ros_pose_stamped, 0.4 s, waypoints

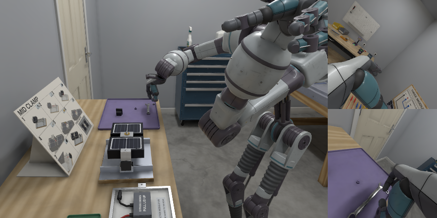R 456 -479 63, 1 0 -100, 4 -100 0, 12, tips 24 35 133, 26 81 135, 9 54 93. L 637 527 578, 97 7 -24, 7 -100 -1, 119, tips 21 14 152, 30 -130 154, 6 -130 154. Base. Camera 941 859 612, -36 -85 -39, -93 38 3
right_pose: {position: {x: 0.4560, y: -0.4787, z: 0.0635}, orientation: {x: -1.000, y: -0.019, z: -0.005, w: 0.000}}
right_gripper: {position: 0.0122}
right_thumb: {thumb_x: 0.0240, thumb_y: 0.0350, thumb_z: 0.1334}
right_index: {index_x: 0.0259, index_y: 0.0809, index_z: 0.1352}
right_middle: {middle_x: 0.0088, middle_y: 0.0542, middle_z: 0.0930}
left_pose: {position: {x: 0.6365, y: 0.5267, z: 0.5778}, orientation: {x: -0.786, y: -0.022, z: -0.617, w: 0.026}}
left_gripper: {position: 0.1190}
left_thumb: {thumb_x: 0.0215, thumb_y: 0.0136, thumb_z: 0.1519}
left_index: {index_x: 0.0299, index_y: -0.1296, index_z: 0.1536}
left_middle: {middle_x: 0.0058, middle_y: -0.1301, middle_z: 0.1545}
base: {forward: 0.0000, left: 0.0000, turn_left: 0.000}

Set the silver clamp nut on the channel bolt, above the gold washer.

right_pose: {position: {x: 0.4207, y: -0.5416, z: 0.0309}, orientation: {x: -0.983, y: 0.185, z: 0.000, w: -0.002}}
right_gripper: {position: 0.0124}
right_thumb: {thumb_x: 0.0241, thumb_y: 0.0351, thumb_z: 0.1335}
right_index: {index_x: 0.0259, index_y: 0.0809, index_z: 0.1351}
right_middle: {middle_x: 0.0088, middle_y: 0.0543, middle_z: 0.0927}
left_pose: {position: {x: 0.6366, y: 0.5266, z: 0.5787}, orientation: {x: -0.786, y: -0.023, z: -0.618, w: 0.026}}
left_thumb: {thumb_x: 0.0213, thumb_y: 0.0135, thumb_z: 0.1519}
left_index: {index_x: 0.0299, index_y: -0.1295, index_z: 0.1536}
left_middle: {middle_x: 0.0058, middle_y: -0.1300, middle_z: 0.1545}
base: {forward: 0.0000, left: -0.0001, turn_left: 0.000}
